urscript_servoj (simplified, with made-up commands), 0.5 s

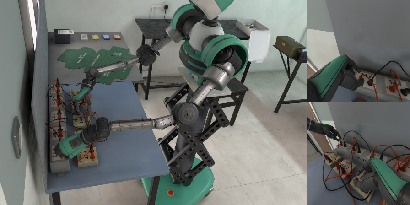R joints 43 6 -30 52 66 -52 -5, 592 19 69, -23 60 -76, 94 35 -1, 4, tips 15 33 124, 15 61 125, 6 44 75, -10 40 66, -22 39 59. L joints 46 26 -28 52 45 -38 44, 711 276 114, 31 -54 -78, -86 -51 2, 10, tips 15 -29 124, 15 -65 126, 6 -43 73, -10 -41 65, -22 -40 59. Torso joints 340. Base. Camera 677 1140 972, -29 -76 -58, -95 28 12
right: servoj([0.7440, 0.1084, -0.5170, 0.8989, 1.1520, -0.9036, -0.0804])
right: rq_move(245)
right: set_thumb([0.015, 0.033, 0.124])
right: set_index([0.015, 0.061, 0.125])
right: set_middle([0.006, 0.044, 0.075])
right: set_ring([-0.010, 0.040, 0.066])
right: set_little([-0.022, 0.039, 0.059])
left: servoj([0.8107, 0.4609, -0.4826, 0.9103, 0.7864, -0.6680, 0.7645])
left: rq_move(229)
left: set_thumb([0.015, -0.029, 0.124])
left: set_index([0.015, -0.065, 0.126])
left: set_middle([0.006, -0.043, 0.073])
left: set_ring([-0.010, -0.041, 0.065])
left: set_little([-0.022, -0.040, 0.059])
set_torso([0.340])
set_base([0.000, 0.000, 0.0000])

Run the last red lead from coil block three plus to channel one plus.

right: servoj([0.7365, 0.1073, -0.5200, 0.9074, 1.1462, -0.8999, -0.0734])
right: rq_move(255)
right: set_thumb([0.017, 0.051, 0.119])
right: set_index([0.018, 0.042, 0.120])
right: set_middle([0.006, 0.044, 0.072])
right: set_ring([-0.010, 0.040, 0.063])
right: set_little([-0.021, 0.039, 0.057])
left: servoj([0.8111, 0.4605, -0.4828, 0.9089, 0.7869, -0.6675, 0.7637])
left: set_index([0.015, -0.064, 0.126])
left: set_middle([0.006, -0.043, 0.074])
left: set_ring([-0.010, -0.040, 0.065])
left: set_little([-0.021, -0.039, 0.060])
set_base([0.000, 0.000, -0.0002])
